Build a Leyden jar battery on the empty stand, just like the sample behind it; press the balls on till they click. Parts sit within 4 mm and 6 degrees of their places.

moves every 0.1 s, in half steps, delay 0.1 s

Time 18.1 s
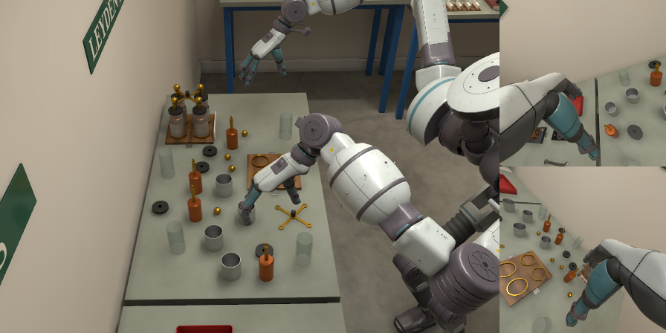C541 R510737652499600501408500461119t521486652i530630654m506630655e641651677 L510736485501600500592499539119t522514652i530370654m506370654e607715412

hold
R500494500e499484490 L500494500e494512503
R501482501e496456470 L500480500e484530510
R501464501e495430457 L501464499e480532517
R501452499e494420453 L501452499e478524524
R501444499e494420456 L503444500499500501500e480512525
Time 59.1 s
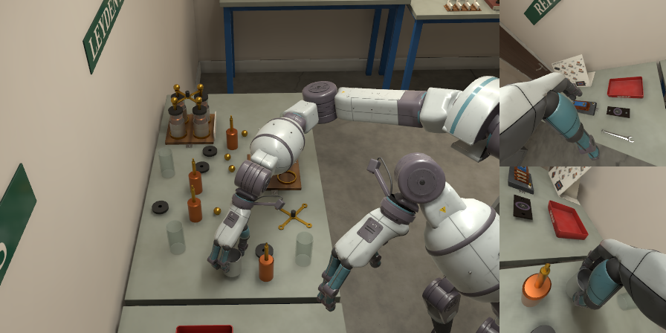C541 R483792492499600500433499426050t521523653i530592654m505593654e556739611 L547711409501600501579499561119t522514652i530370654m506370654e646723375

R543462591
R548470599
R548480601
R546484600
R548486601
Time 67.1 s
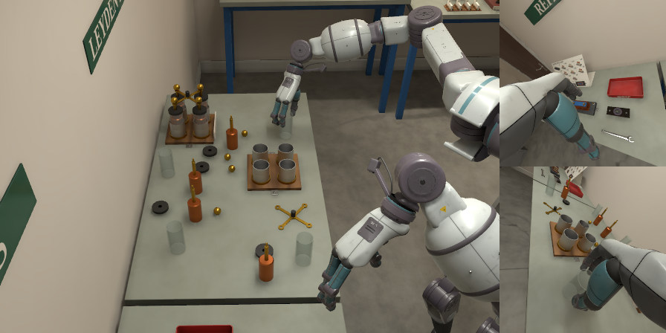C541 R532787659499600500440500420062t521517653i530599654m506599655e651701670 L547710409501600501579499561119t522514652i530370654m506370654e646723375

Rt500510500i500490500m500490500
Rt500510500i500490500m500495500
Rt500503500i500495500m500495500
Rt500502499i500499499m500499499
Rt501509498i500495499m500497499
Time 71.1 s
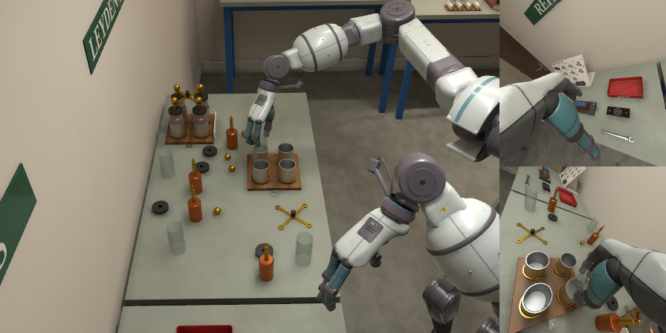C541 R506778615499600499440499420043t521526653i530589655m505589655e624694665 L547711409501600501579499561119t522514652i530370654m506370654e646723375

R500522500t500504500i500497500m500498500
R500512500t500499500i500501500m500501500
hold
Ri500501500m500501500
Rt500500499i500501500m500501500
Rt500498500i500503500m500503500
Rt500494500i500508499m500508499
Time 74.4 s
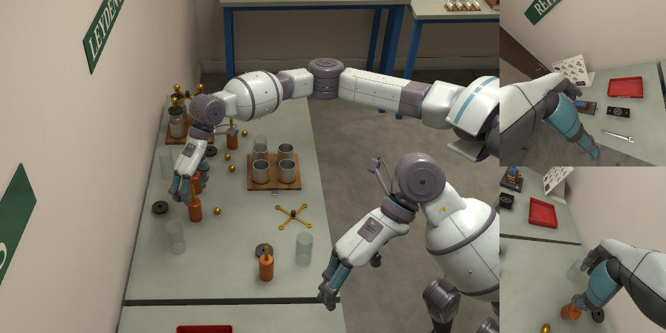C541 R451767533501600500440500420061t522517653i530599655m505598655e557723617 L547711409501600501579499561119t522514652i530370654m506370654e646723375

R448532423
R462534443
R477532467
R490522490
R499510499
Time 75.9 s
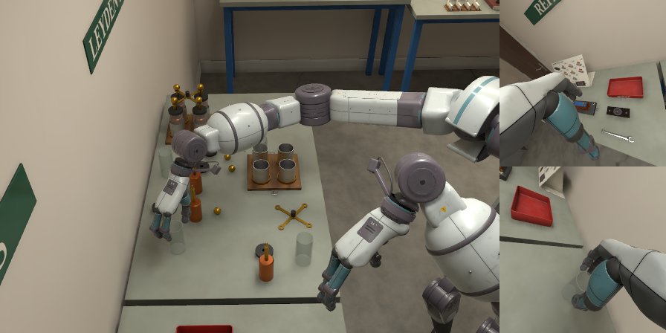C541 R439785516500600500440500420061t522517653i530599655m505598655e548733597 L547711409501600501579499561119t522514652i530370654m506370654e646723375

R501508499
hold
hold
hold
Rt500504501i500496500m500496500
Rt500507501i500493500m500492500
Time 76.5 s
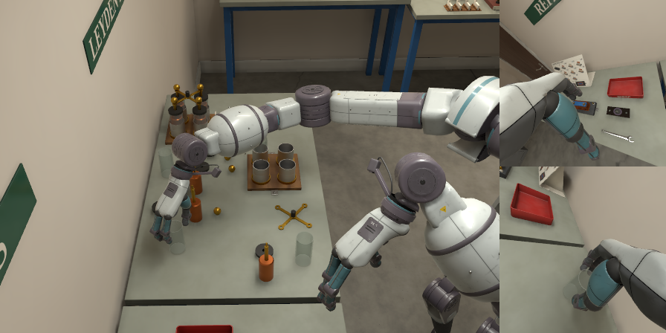C541 R439787515499600500440500420061t522517653i530599655m505598655e548733597 L547710409501600501579499561119t522514652i530370654m506370654e646723375

Rt500510500i500490500m500490500
Rt500505500i500495500m500494500
Rt500504500i500495500m500495500
Rt500503499i500498499m501498499
Rt500510498i500494499m501497499
Rt501517496i500490498m501495498
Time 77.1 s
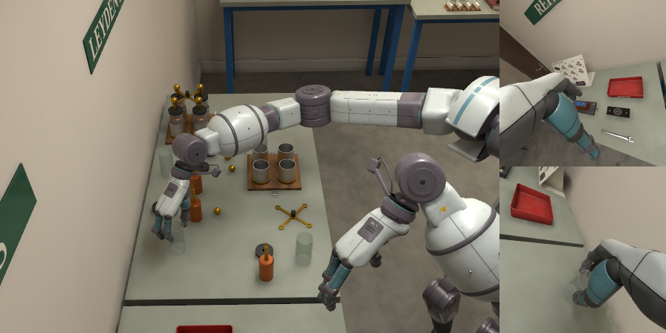C541 R439786515499600500440500420045t522524654i530590655m505589655e548733597 L547710409501600501579499561119t522514652i530370654m506370654e646723375

R500496500t501518496
R500490500t501518497i500488498m500492498e499488501
R503470503
R507448507
R521426524
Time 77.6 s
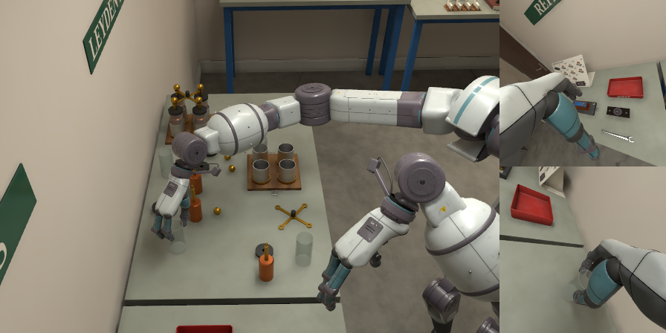C541 R440784515500600500440500420043t522526653i530588655m506589655e548731598 L547710409501600501579499561119t522514652i530370654m506370654e646723375

R539414543
R554416562
R564428572
R571444579500500497500
R573454582
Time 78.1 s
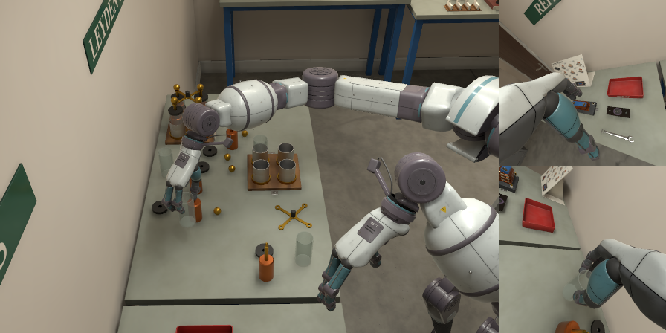C541 R450765527499600500440499420043t522526653i531588655m506589655e555724613 L547710409501600501579499561119t522514652i530370654m506370654e646723375

R575462584
R576464585
R578470586
R579476588
R579480588e586448575
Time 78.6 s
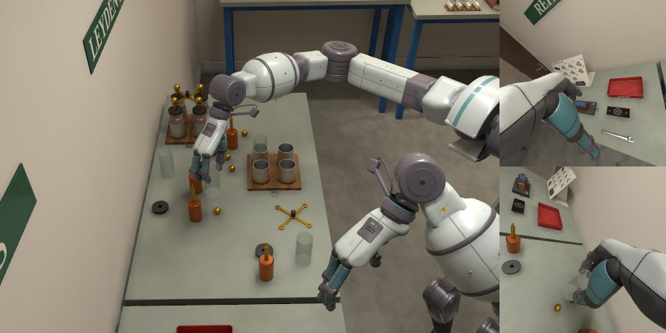C541 R469755548499600501440500420043t522526653i531588655m506589655e573713637 L547711409501600501579499561119t522514652i530370654m506370654e646723375

R579484591
R579486591
R579490591
R580492589e598460550
R580494589
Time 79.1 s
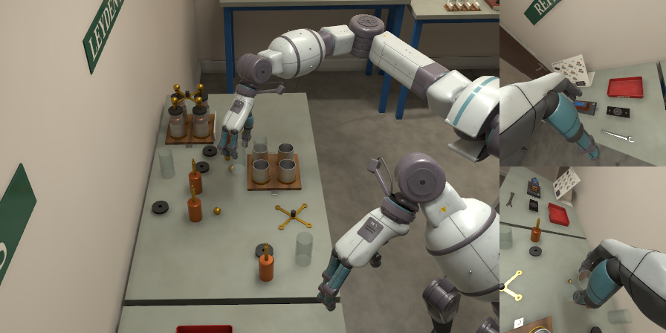C541 R489751571499600500440500420043t522526653i531588655m506589655e597699654 L547710409501600501579499561119t522514652i530370654m506370654e646723375

R580498589
R580502589t502518496
R579508588
R579512588e600490526
R577518589
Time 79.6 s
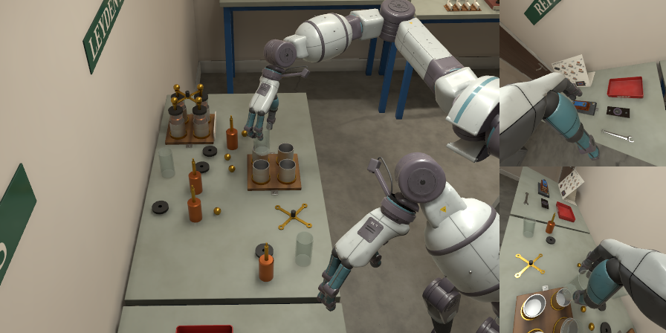C541 R509751593499600500440500420043t522526653i531588655m506589655e624691664 L547710409501600501579499561119t522514652i530370654m506370654e646723375

R575526586
R566538578
R555546560
R533544537
R514536517
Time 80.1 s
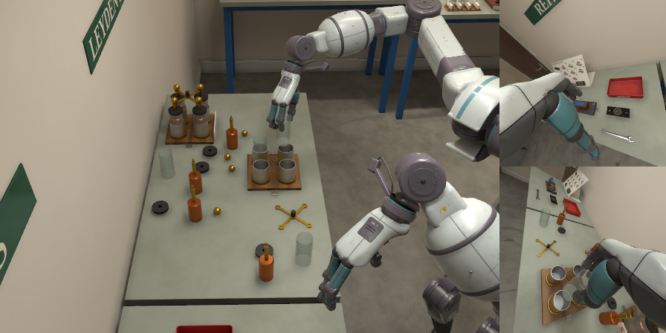C541 R527759613499600500440500420043t522526653i531588655m506589655e646691669 L547710409501600501579499561119t522514652i530370654m506370654e646723375

R501524504
R500514500
hold
hold
hold
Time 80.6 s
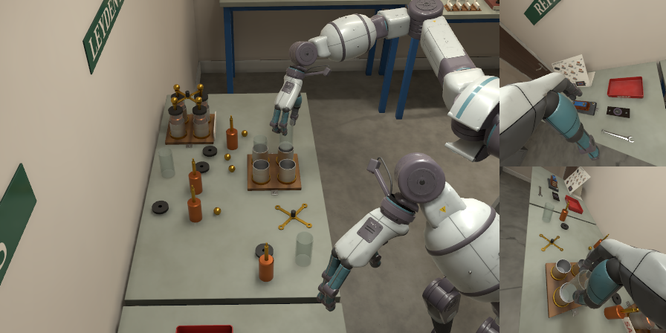C541 R529765615500600500440500420043t522526653i531588655m506589655e648692669 L547711409501600501579499561119t522514652i530370654m506370654e646723375

hold
R500504500
R501510499499500501500
R501516499
R500520500
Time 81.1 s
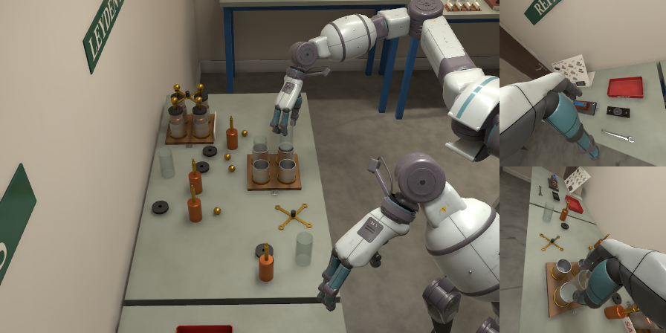C541 R529766615500600500440500420043t522526653i531588655m506589655e648693669 L547711409501600501579499561119t522514652i530370654m506370654e646723375

R499528499
R499538499
R500546500
R500548500
R500544500
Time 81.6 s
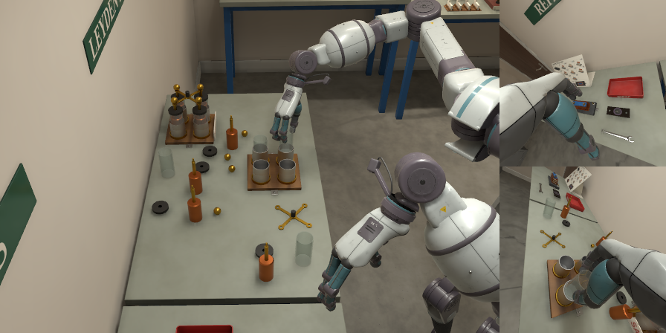C541 R529774615499600499440499420043t522526653i531588655m506589655e646695669 L547711409501600501579499561119t522514652i530370654m506370654e646723375

R500534500t501514497i499492498m500495498
R500522500t500505499i500497499m500498499
R501512499t500499500i500501500m500501500
R500504500
Ri500501500m500501500
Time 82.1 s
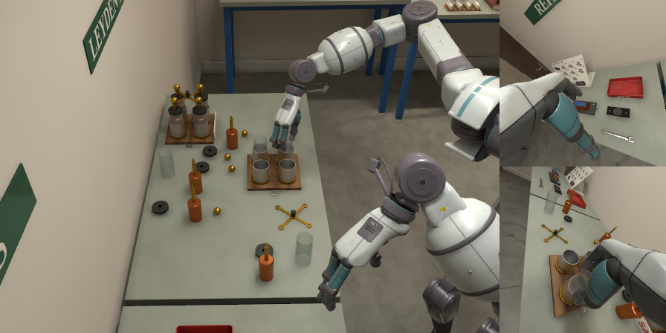C541 R529782615499600499440499420045t522524653i531589654m506590654e645696669 L547710409501600501579499561119t522514652i530370654m506370654e646723375

Rt500499500i500501500m500501500
Rt500497500i500503500m500503500
Rt500493500i500507500m500507500
Rt499495500
Rt499498500
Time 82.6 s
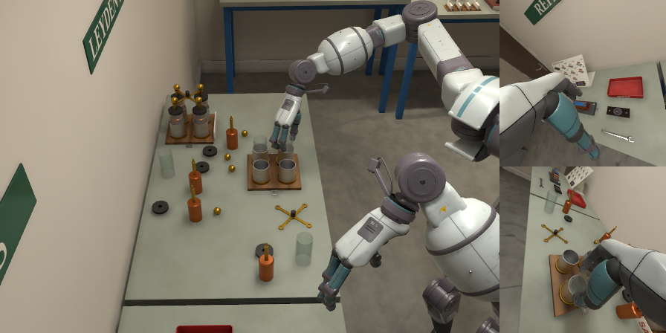C541 R529782615499600500440499420053t522521653i531593655m506594655e645696669 L547710409501600501579499561119t522514652i530370654m506370654e646723375

Rt499501500i499500500m501500500
R500482500t500499500i499502500m500501500
R501458499t500499500
R502442487e510490499
R503442466500498500500e501490499
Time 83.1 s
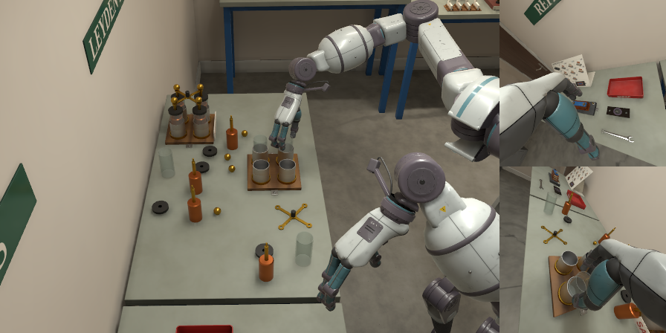C541 R529778615499600500440499420060t522518653i530598655m506598655e646695669 L547711409501600501579499561119t522514652i530370654m506370654e646723375

R504452435500496500500
R505464407500492500500
R506478388500492500500
R507486383500492500500
R508492381500492500500
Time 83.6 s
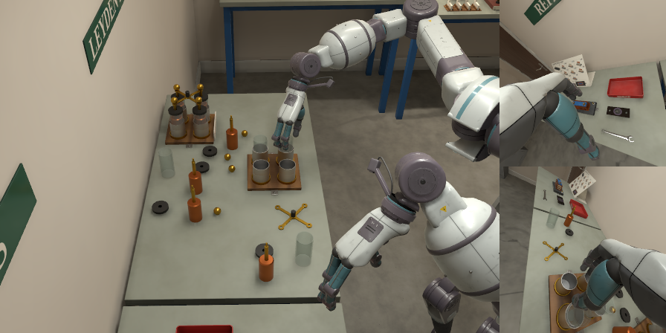C541 R530767597499600500444499417061t521518653i530599655m506598655e642691668 L547710409501600501579499561119t522514652i530370654m506370654e646723375

R508494381499492499500
R507496383499492499500e431504486
R507500383499492501500e430510484
R507502383499492501500e424514482
R509504383499492501500
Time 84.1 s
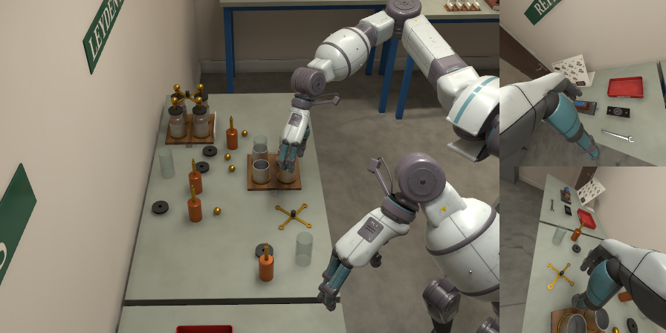C541 R532766567499600501450500414061t521518653i530599655m506598655e625690665 L547711409501600500579499561119t522514652i530370654m506370654e646723375

R509504383499492499500
R508508381500492500500
R507510383499492501500
R507512383499492501500
R508514384500492500500
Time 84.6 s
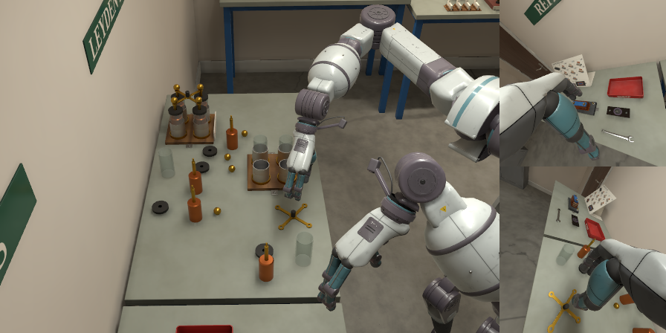C541 R534767537499600501456500410061t521518653i530599655m506598655e602696656 L547710409501600500579499561119t522514652i530370654m506370654e646723375

R508516384499492501500
R506520391499492501500
R508524401499492501500
R506526425
R504526455500498500500
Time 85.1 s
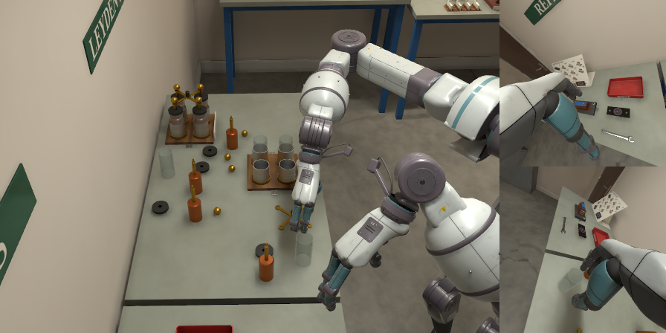C541 R536772508500600501462500407061t521518653i530599655m506598655e578711641 L547711409501600500579499561119t522514652i530370654m506370654e646723375

R502516482
R501506496
hold
hold
R497516500
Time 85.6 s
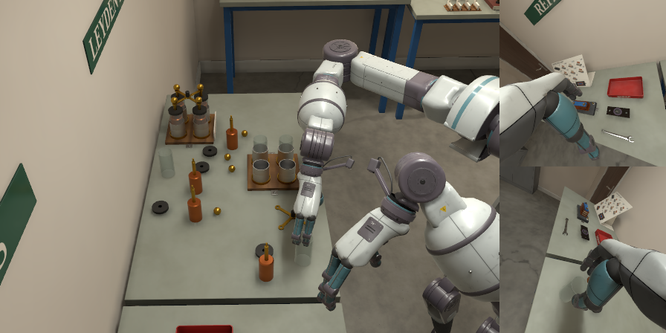C541 R537776502500600501463500407061t521518653i530599655m506598655e573715637 L547710409501600501579499561119t522514652i530370654m506370654e646723375

R496532499499500501500
R497542500
R500538500
R500532500
R500524500
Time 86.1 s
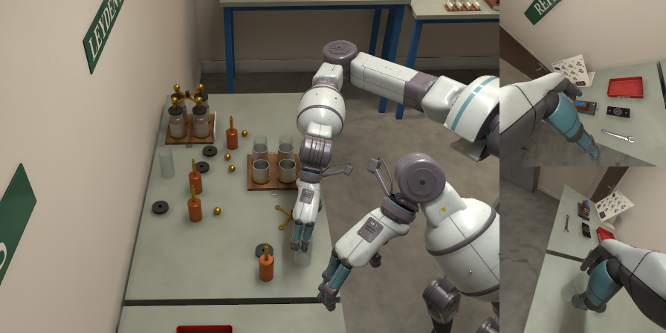C541 R536783502499600500463500407061t521518653i530599655m506598655e573716636 L547711409501600501579499561119t522514652i530370654m506370654e646723375

R500516500
R501508499
hold
R500500500
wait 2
Rt500504500i500496500m500496500
Rt500507500i500493500m500492500
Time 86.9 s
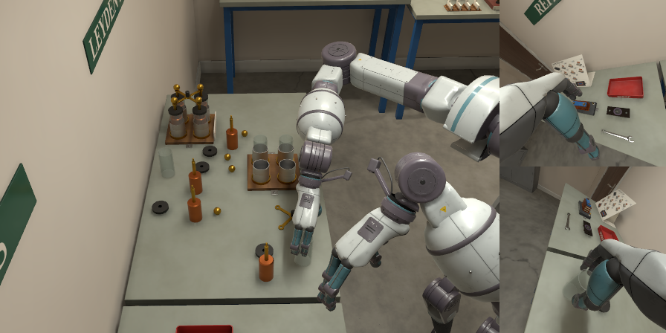C541 R536787502499600500463500407061t521518653i530599655m506598655e572717636 L547710409501600501579499561119t522514652i530370654m506370654e646723375

R499500499t500510500i500490500m500490500
Rt500505500i500495500m500494500
R500500500499500499500t500499500i500495500m500495500
Rt500502499i500498499m500498499
Rt500510498i500494499m500497499
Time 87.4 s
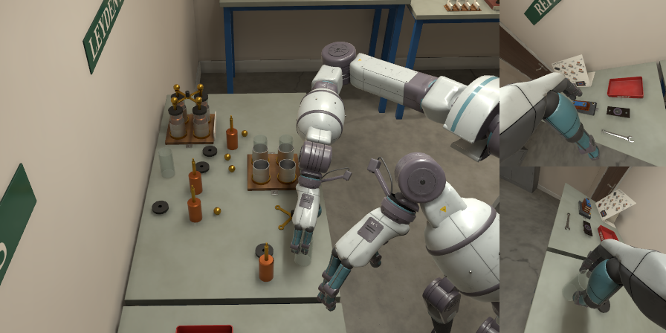C541 R536787502499600500463499407047t522523654i530591655m505590655e572717636 L547710409501600501579499561119t522514652i530370654m506370654e646723375

R500500500t501518497i500492498m500496498
R500496500t501518497i500490498m501495498
R500490500t501518497i500489498m501493498
R498476507
R494460520
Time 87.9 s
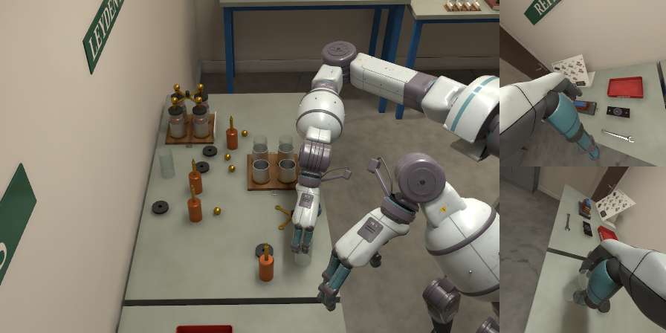C541 R536786502500600499463499407043t522526653i530589654m506589654e573717636 L547711409501600501579499561119t522514652i530370654m506370654e646723375

R483446549
R474442577
R467446598e567450555
R465456605
R463462608
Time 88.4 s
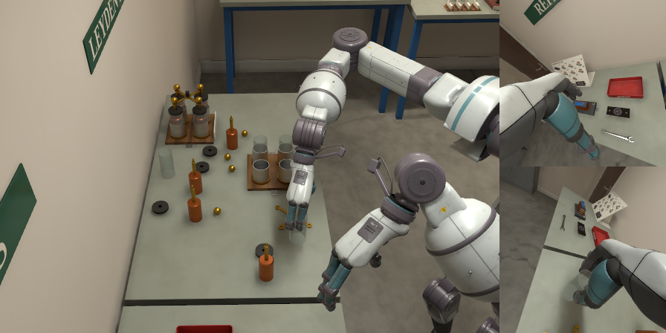C541 R531774516499600499463499407043t522526653i530589654m506589654e583707645 L547710409501600501579499561119t522514652i530370654m506370654e646723375

R463468608
R463472608
R464474610
R464476610e556480527
R464480610e550490524
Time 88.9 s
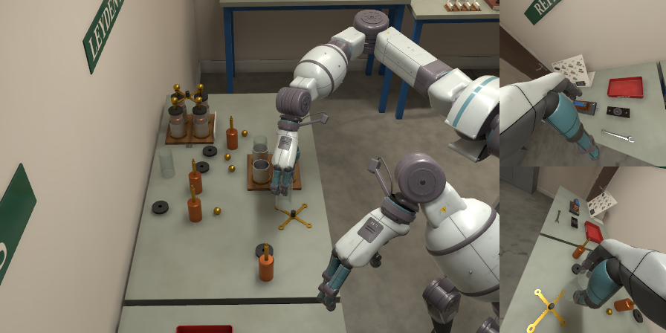C541 R522765544499600499463499407043t522526653i530589654m506589654e600697656 L547711409501600501579499561119t522514652i530370654m506370654e646723375

R462482611
R461484612
R462488611
R464492610503500500500
R465500603
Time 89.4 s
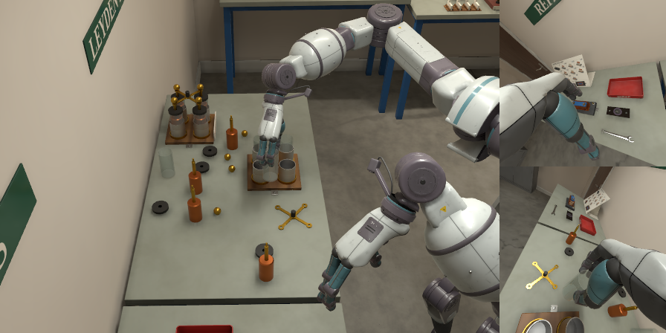C541 R513761573500600499463499407043t522526653i530589654m506589654e611695661 L547710409501600501579499561119t522514652i530370654m506370654e646723375

R469510591
R479520562e503512503
R488522531
R497518508t502518497
R501510501
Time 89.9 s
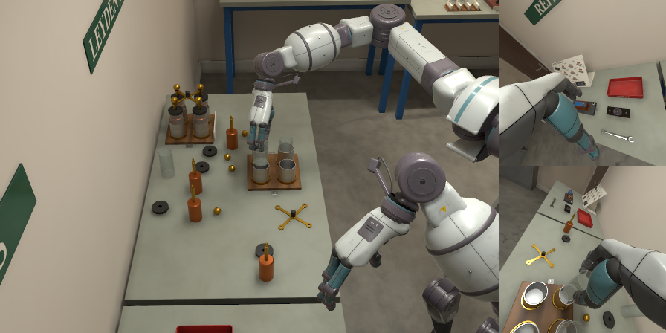C541 R506763592500600499463499407043t522526653i530589654m506589654e614696662 L547710409501600501579499561119t522514652i530370654m506370654e646723375

R501504499
hold
hold
hold
R500504500
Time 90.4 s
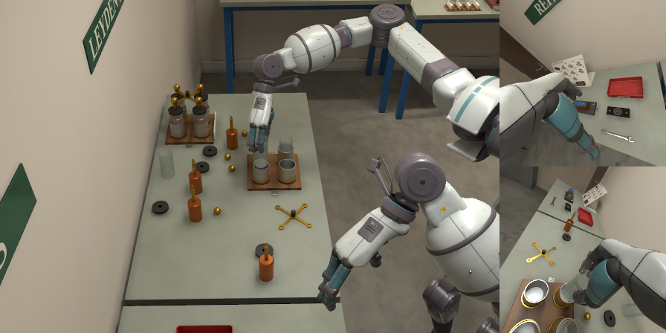C541 R506765592500600500463500407043t522526653i530589654m506589654e614696662 L547710409501600501579499561119t522514652i530370654m506370654e646723375

R503508500
R503514500
R500518500
R500530500
R500540500
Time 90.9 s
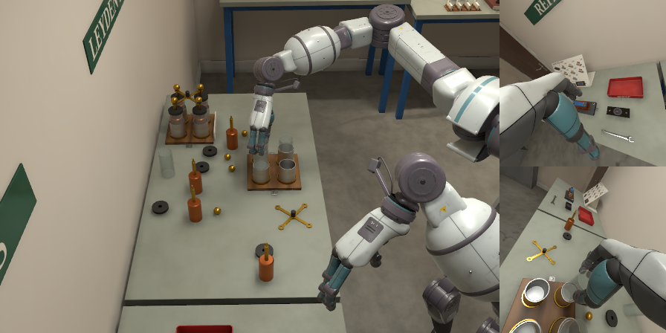C541 R506768592500600500463500407043t522526653i530589654m506589654e613696662 L547710409501600501579499561119t522514652i530370654m506370654e646723375

R500548500
R500548500
R500544500
R500534500t501513498i499492499m500495499
R500522500t500504500i500497500m500498500
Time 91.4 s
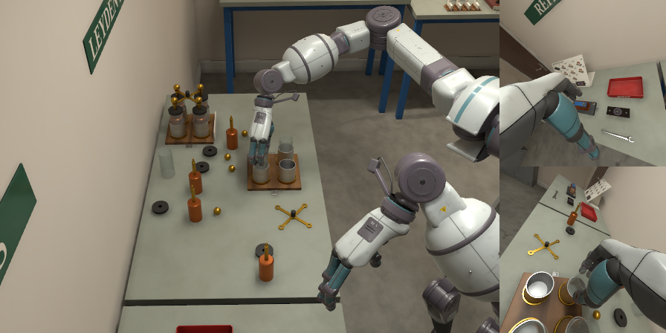C541 R506780592500600500463500407043t522526653i530589654m506589654e611697661 L547710409501600501579499561119t522514652i530370654m506370654e646723375

R501512501t500499500i500501500m500501500
hold
Rm500501500
Rt500499500i500501500m500501500
Rt500497500i500503500m500503500
Rt500493500i500507500m500507500
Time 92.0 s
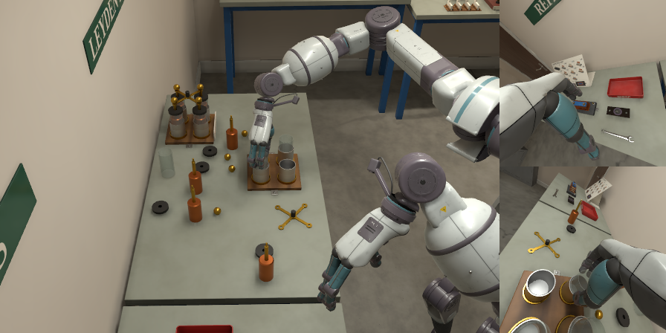C541 R506782592500600500463500407048t522523653i530591655m506591655e611698661 L547710409501600501579499561119t522514652i530370654m506370654e646723375

Rt500495500
Rm500503500
Rt500501500i500499500m500499500
R500486500t500499500i500501500m500501500
R499462499
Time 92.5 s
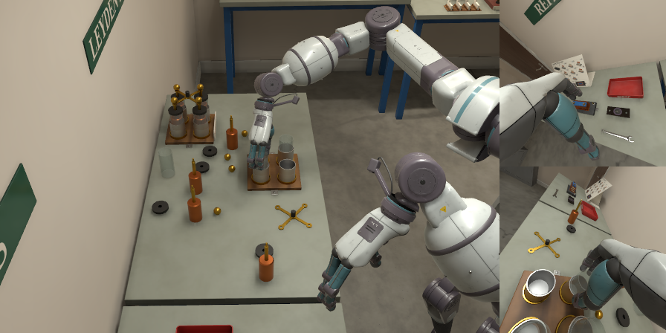C541 R506782592500600500463500407058t522519653i530597655m506597655e611698661 L547710409501600501579499561119t522514652i530370654m506370654e646723375

R489442500
R473438504501502501500
R443448507503506503500
R414462511503510506500
R394478513504514507500
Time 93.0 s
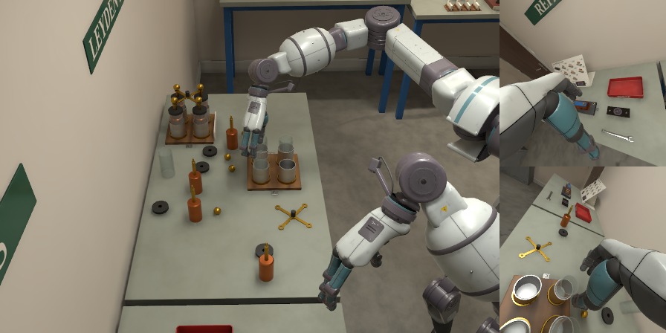C541 R499768593498600501461500408061t522517653i530598655m506598655e610697660 L547710409501600501579499561119t522514652i530370654m506370654e646723375

R387488515504514507500
R387494515504514507500
R388498513505514509500
R388502513507514510500
R387506515507514510500
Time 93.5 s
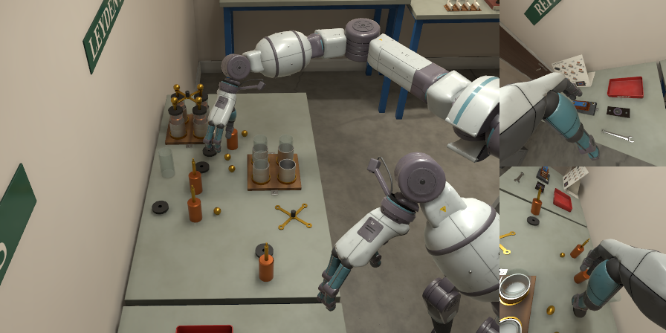C541 R470766597493600504450500413061t522517653i530598655m506598655e592704652 L547710409501600500579499561119t522514652i530370654m506370654e646723375

R385510516505514509500
R387514515505514509500
R387516515507514510500
R388520513507514510500
R394524513508512509500e428528417
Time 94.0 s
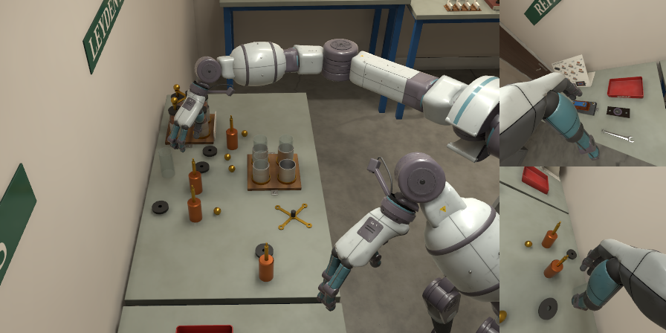C541 R441768601488599509440500420061t522517653i530598655m506598655e572714636 L547710409501600500579499561119t522514652i530370654m506370654e646723375

R404530512508512509500e428524414
R428528508505510509500
R457530505
R480520505504502504500
hold
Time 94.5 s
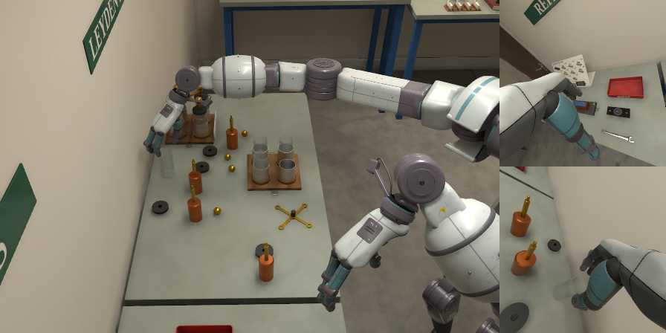C541 R422776603485598512434500425061t522517653i530598655m506598655e557720617 L547711409501600501579499561119t522514652i530370654m506370654e646723375

hold
hold
R500502500
R500516500
R501530501501502501500
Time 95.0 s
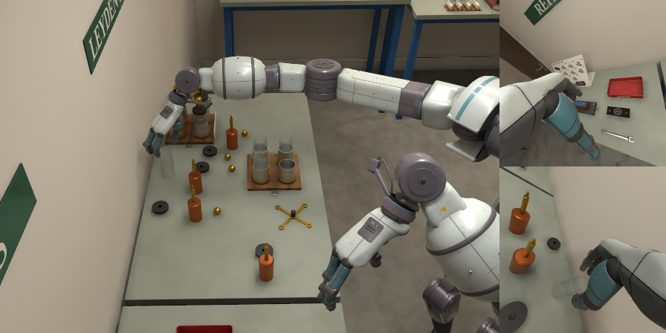C541 R422776604484598514434500425061t522517653i530598655m506598655e556721616 L547710409501600501579499561119t522514652i530370654m506370654e646723375

R500540503
R500540503
R500532500
R501526499
R500514500
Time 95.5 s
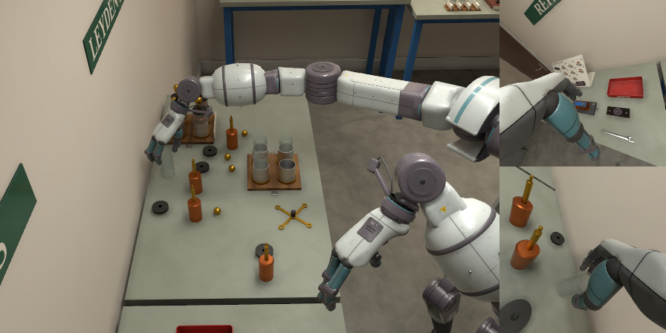C541 R422785604484598515433500425061t522517653i530598655m506598655e557724616 L547711409501600501579499561119t522514652i530370654m506370654e646723375

R500508500
hold
hold
hold
R500500500499500499500t500502500i499498500m500498500
Rt500506500i499495500m500494500
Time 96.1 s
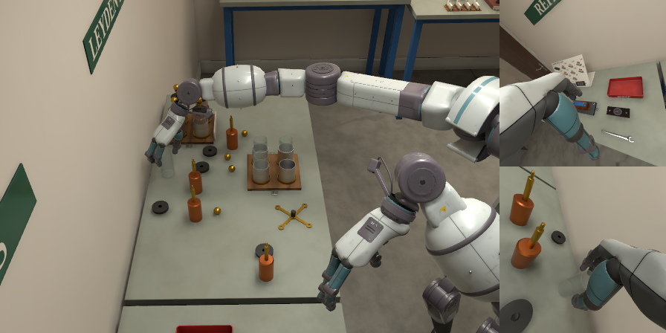C541 R422787604484598515434500425061t522517653i530598655m506598655e557724616 L547710409501600501579499561119t522514652i530370654m506370654e646723375

Rt500509500i500491500m500491500
Rt500511500i500494500m500494500
Rt500504500i500495500m500494500
Ri500498499m500498499
Rt500507498i500493498m500496498
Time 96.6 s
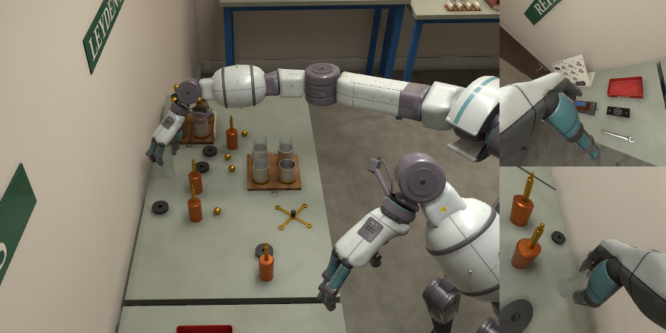C541 R422787604484598514433500425046t522525654i530591655m506590655e556725616 L547710409501600501579499561119t522514652i530370654m506370654e646723375

R500500500t501515497i500490498m500495498
R500496500t501518496i500490498
R501490499i500489499m500494499
R504472499t501517497
R513450499i499488498
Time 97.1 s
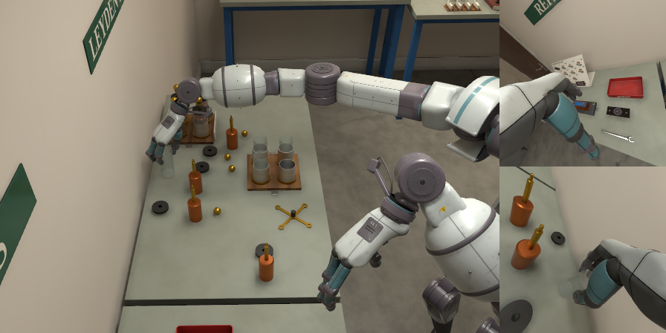C541 R422786604484598514433500425043t522526653i530590655m505589654e557724616 L547711409501600501579499561119t522514652i530370654m506370654e646723375

R535426496500498500500m501493498
R562414496
R585418493
R596428491499498499500
R603440489499496499500
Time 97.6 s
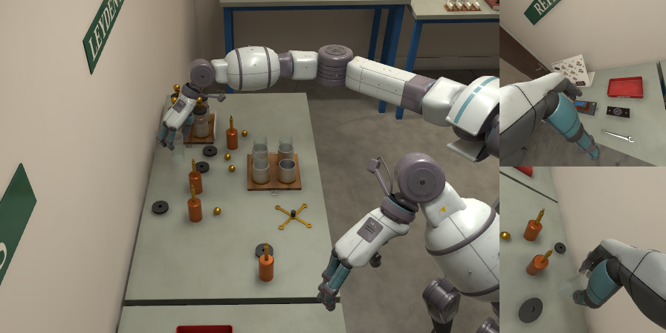C541 R436767603484598515434500425043t522526653i530589655m506589654e567716631 L547710409501600501579499561119t522514652i530370654m506370654e646723375

R608450488
R611458488497496497500e589458570
R612460487e589464561
R613466488497496497500e589468555
R616472488
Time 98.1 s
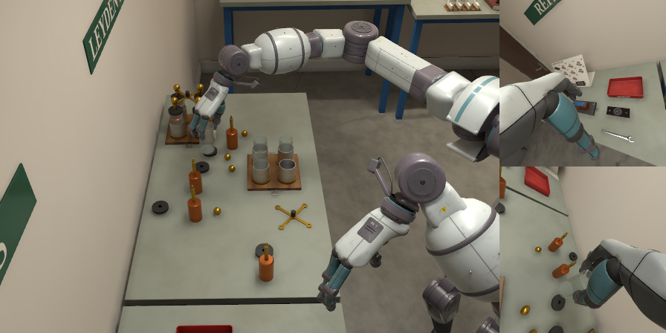C541 R463755599483597514436500423043t522526653i530589655m506589654e590705650 L547710409501600501579499561119t522514652i530370654m506370654e646723375

R616476488497496497500
R618478487
R618484487499496499500
R618490487
R618496487
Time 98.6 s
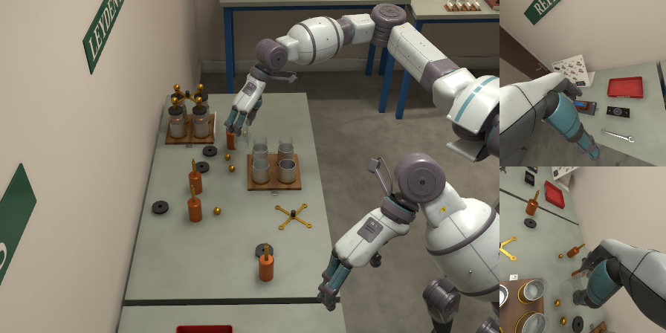C541 R493750596482597514438500421043t522526653i530589655m506589654e614695662 L547711409501600501579499561119t522514652i530370654m506370654e646723375

R619504488497496497500e593484522
R616516488
R611528488
R594546491500498497500
R571558493
